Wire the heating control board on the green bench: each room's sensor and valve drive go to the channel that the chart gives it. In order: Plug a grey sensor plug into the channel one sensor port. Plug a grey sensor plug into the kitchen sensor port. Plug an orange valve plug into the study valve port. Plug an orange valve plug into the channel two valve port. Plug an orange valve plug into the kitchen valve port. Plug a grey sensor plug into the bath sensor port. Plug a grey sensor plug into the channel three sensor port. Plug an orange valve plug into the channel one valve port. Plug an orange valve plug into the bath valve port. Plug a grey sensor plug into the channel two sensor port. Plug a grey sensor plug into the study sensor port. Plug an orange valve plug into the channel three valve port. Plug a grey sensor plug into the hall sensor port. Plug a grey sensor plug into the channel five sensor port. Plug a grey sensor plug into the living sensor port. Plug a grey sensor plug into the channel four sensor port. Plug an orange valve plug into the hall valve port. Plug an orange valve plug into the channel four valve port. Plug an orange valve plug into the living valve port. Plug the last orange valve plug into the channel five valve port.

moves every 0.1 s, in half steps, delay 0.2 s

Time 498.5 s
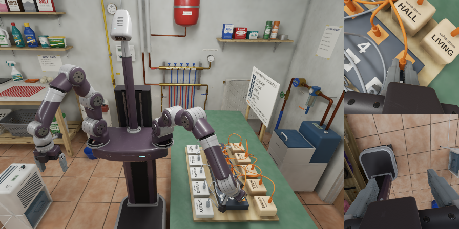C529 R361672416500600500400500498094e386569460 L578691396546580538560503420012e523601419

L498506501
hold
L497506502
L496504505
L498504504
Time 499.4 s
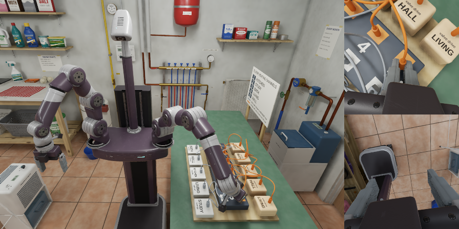C529 R361672416500600500400500498094e386569460 L578691396546581538560503420012e522601419

hold
hold
L503506501
L502504499
hold
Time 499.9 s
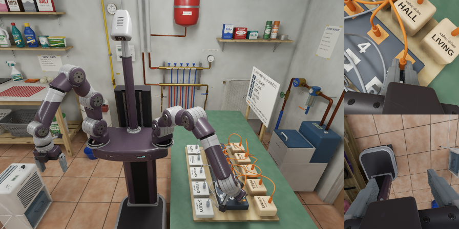C529 R361672416500600500400500498094e386569460 L578691396545581538560504420012e523601419

L500506500
L499506498
L496506498
L496506500
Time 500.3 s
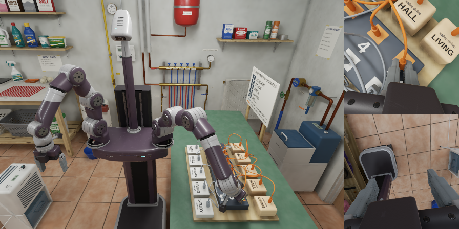C529 R361672416500600500400500498094e386569460 L578691396545581538560504420012e523601419

L494504502
L495506503
L493506504
L494504506
